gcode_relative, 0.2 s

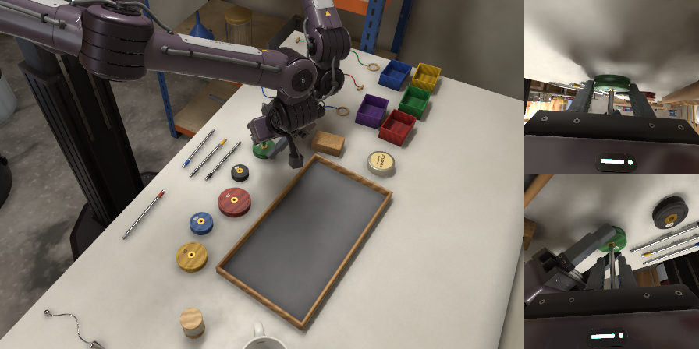R 428 131 859, -51 27 -82, -47 -88 0, 20. L 423 134 819, -28 -75 -60, 94 -34 0, 54. Camera 846 -446 1571, -38 52 -77, 81 59 0

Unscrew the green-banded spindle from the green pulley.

T1 G91 G1 X-2.8 Y-1.0 Z-1.8 A-0.1 B0.0 C-15.3 S20.0
T2 G91 G1 X0.1 Y0.0 Z-0.1 A0.0 B0.0 C0.0 S44.6
